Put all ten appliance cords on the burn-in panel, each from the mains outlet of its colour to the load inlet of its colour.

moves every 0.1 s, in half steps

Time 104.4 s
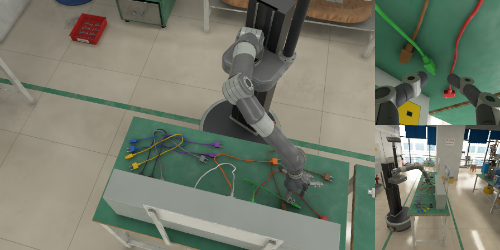C561 R612906374523593471579500561033t500471676i530624657m500527678r470625657e537782445

R485500489501452498500e441552501
R485500489501452498500e443560502
R484502491500452500500e455558503
R487504490500450500500e469556502
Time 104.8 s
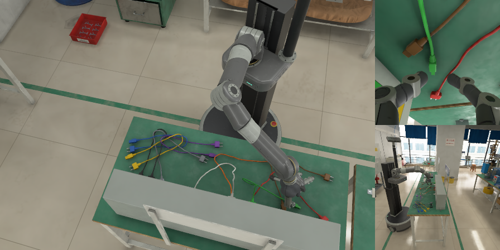C561 R609907372532593482552499586033t500471676i530624657m500527678r470625657e525794445

R487504490500450500500e478556500
R487506490498450499500e488554497
R489510491498458499500
R492516494500474500500
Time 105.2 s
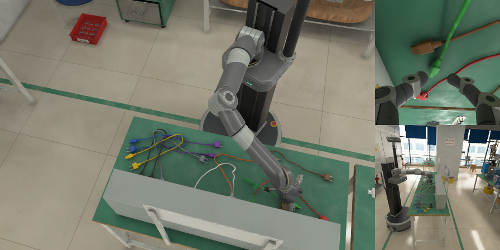C561 R606908370537593493520499598033t500471676i530624657m500527678r470625657e522805445

R495514496500486500500
hold
hold
hold
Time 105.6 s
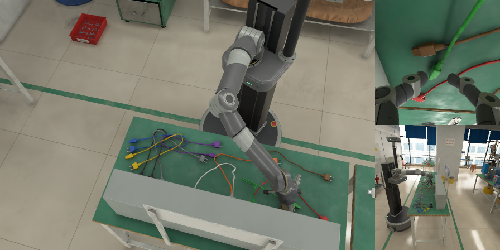C561 R606910370537593495517499599033t500471676i530624657m500527678r470625657e523807444

hold
R496502483499504502500t500504500m500496500
R494504467499506502500t500509498i500498502m500486496r500498501
R496506459500508500500t500503500i500501500m500496500r500499500
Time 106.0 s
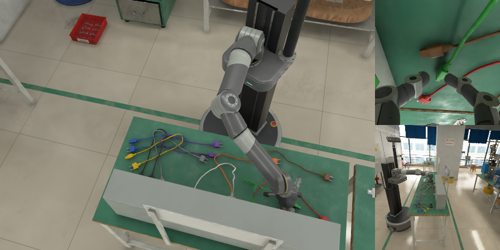C561 R605910365536593494520499598021t500476675i530624658m500519677r470623658e525808444

R496506459500508500500t500510497i500497502m500485495r500498501
R498510473t500498501i500500499m500504502r500502499
R504516491497502501500i500502498
R509510508i500503497
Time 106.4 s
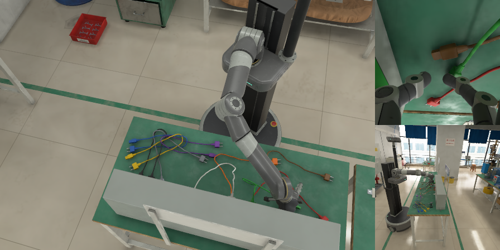C561 R605913360536593492523500597022t500476676i530621661m500521678r470625657e530811442

R513498521
R516494524t500499500i500505496
R515496526i500505496m500501500
R514502523
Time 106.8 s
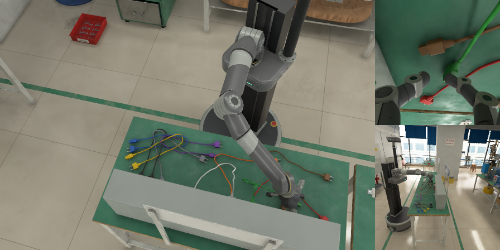C561 R609913366536593491523500597024t500475676i530623659m500522678r470625657e528808443

R512506523i500503497
R513512521
R513518521m500504501
R510520517e498514499
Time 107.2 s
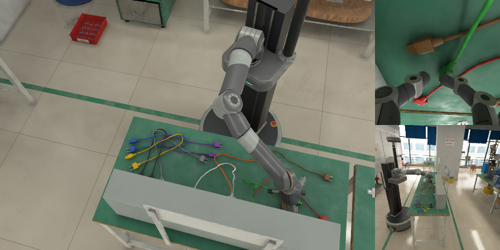C561 R611914369536593491523500597015t500475676i530624657m500513673r470625657e527807443

R509522515m500512505
R503526519m500516507
R498530521503500499500m500521509
R495530517m500526510
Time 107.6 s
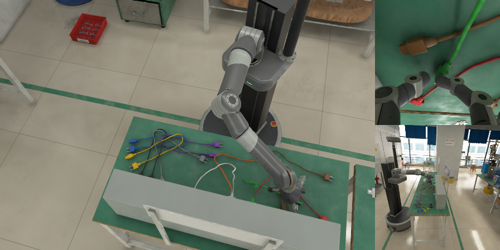C561 R611915372537593491523500597008t500475676i530624657m500506670r470625657e526808443

Rm500531512
Rm500535512
Rm500538512
R502524510m500540512
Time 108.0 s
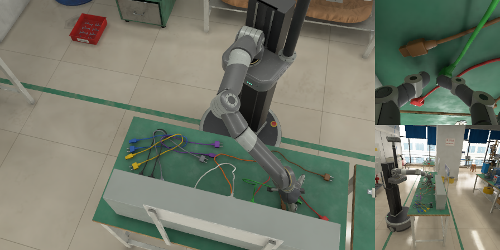C561 R610915371537593491523500597012t500475676i530624657m500509672r470625657e525808444

R502510512m500543512
R503496512m500545511
R504498510m500539506
Rm500523501
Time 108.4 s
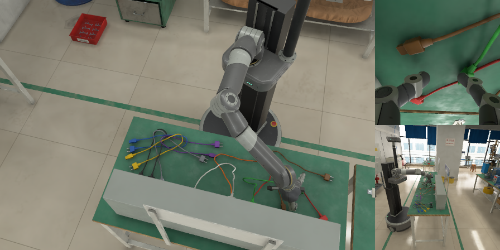C561 R611913373536593493523499597053t500475676i530625657m500550684r470625657e525806444

R502502501m500505499
Rm500494499
Rm500478497
Rm500474496
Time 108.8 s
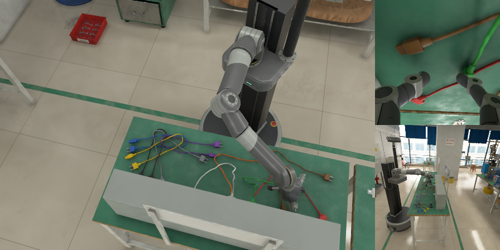C561 R611913373536593492523499597041t500475676i530625657m500539681r470625657e525806444

Rm500479496
hold
Rm500495499
hold
hold
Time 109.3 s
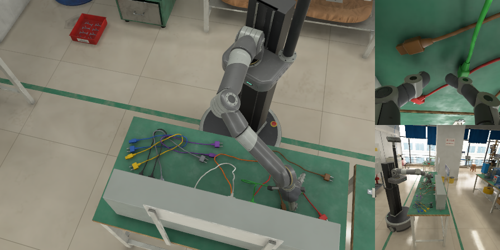C561 R611913373536593492523499597026t500475676i530625657m500524678r470625657e525806444

R507494509500492500500
R516488520500484500500
R522484525500480500500
R524484525500480500500
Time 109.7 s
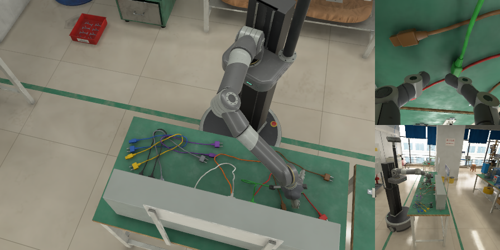C561 R614911377537593496513499599025t500475676i530625657m500523678r470625657e525805444

R518494523500486500500
R512506518
R509508519
R510502524
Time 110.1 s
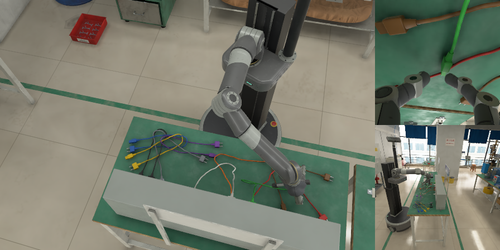C561 R617911381537593498507499600025t500475676i530625657m500523678r470625657e526804444

R511496526
R511498526e492498503
R509504525
R508508523
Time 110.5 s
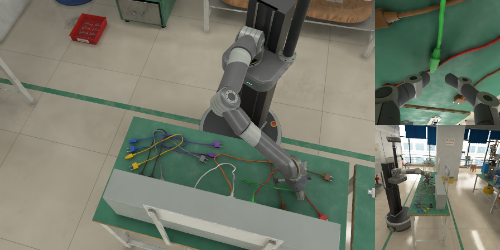C561 R619911387537593498507499600025t500475676i530625657m500523678r470625657e525803444

R507510520
R509512519
R506514516
R503514512
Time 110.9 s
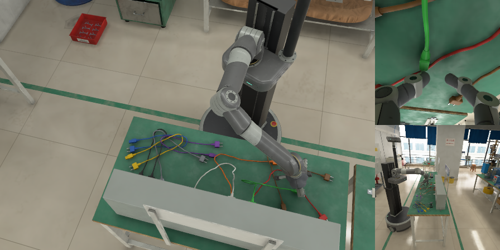C561 R621913391537593498507500600026t500474676i530625657m500523678r470625657e525803444

R496520516
R488528519
R487530516
Rt500503500
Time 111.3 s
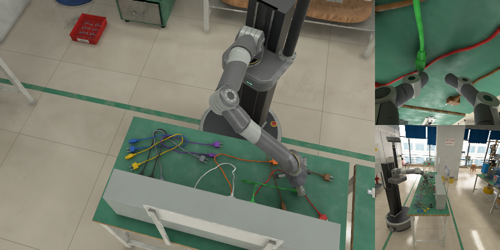C561 R621914393538592495506503600029t500471676i530625657m500523678r470625657e523802445

hold
Rt500505500
R491526507t500506500
R503506499510502502500
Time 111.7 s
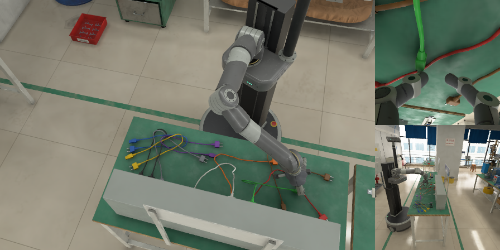C561 R621914392538592495506503600028t500472676i530625657m500523678r470625657e523802445

R516484487t500507500
R519480486
R509486493t500501500
Rt500498500
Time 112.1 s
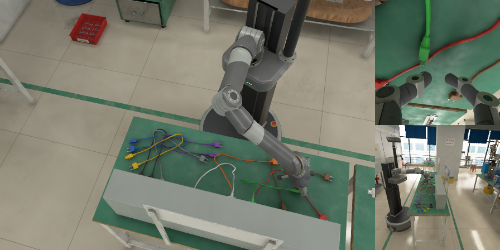C561 R623911391537593498507500600022t500478676i530625657m500523678r470625657e526802444

Rt500497500
R498500499t500496500m500501500
R487500495500504500500
R472502488500506500500
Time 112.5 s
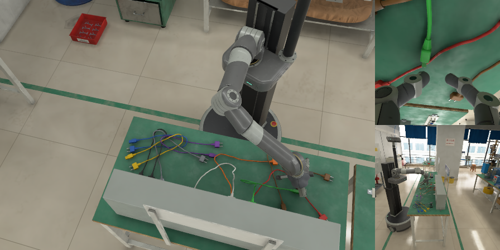C561 R621911390537593497508499600027t500474676i530625657m500524678r470625657e526802444

R462504482500508500500m500501500
R461506479500510500500
R468516484500510500500
R480528491500510500500e494522500
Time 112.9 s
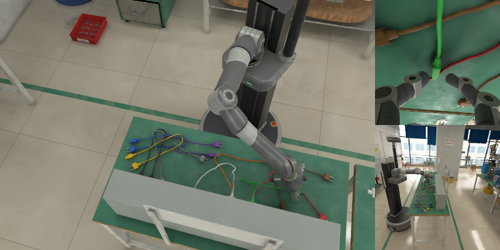C561 R614914386537593495516499599028t500473676i530625657m500525678r470625657e522802445

R493532497
R500526500
R500514500
hold
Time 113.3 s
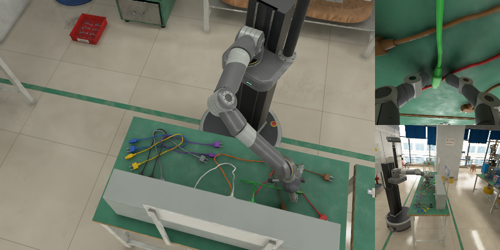C561 R614917386537593494517499599028t500473676i530625657m500524677r470625657e522806445

hold
R496506498506500500500
R494504500511500500500t500504500m500497501
Rt500505500m500496501
